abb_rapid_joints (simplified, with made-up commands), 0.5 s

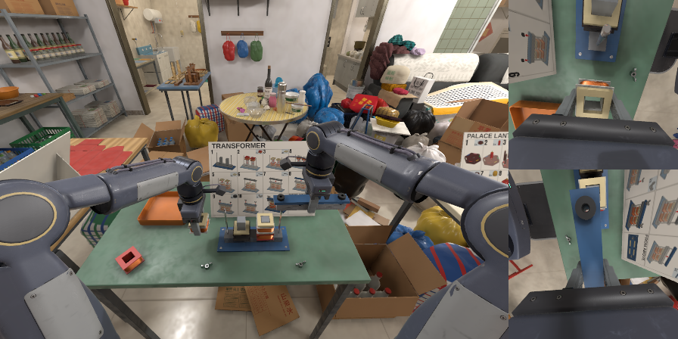R joints -3 22 19 83 -26 85 -65, 470 -172 192, 0 0 -100, 100 1 0, 32. L joints -2 27 12 93 -28 68 -64, 478 180 91, 0 0 -100, -100 -1 0, 57. Torso joints 378. Base. Camera 61 -1 627, 80 -1 -60, -1 -100 0
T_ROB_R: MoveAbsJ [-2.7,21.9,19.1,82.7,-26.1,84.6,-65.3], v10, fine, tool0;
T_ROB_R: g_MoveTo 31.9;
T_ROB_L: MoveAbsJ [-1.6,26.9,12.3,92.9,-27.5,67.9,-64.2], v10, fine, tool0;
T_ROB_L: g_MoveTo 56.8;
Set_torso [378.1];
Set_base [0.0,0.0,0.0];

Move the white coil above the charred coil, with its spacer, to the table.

T_ROB_R: MoveAbsJ [-2.8,21.7,19.3,82.2,-26.0,85.3,-65.4], v10, fine, tool0;
T_ROB_R: g_MoveTo 19.5;
T_ROB_L: MoveAbsJ [0.1,32.8,9.9,98.4,-31.1,56.3,-61.6], v150, fine, tool0;
T_ROB_L: g_MoveTo 44.6;
Set_base [-0.2,-0.1,0.0];
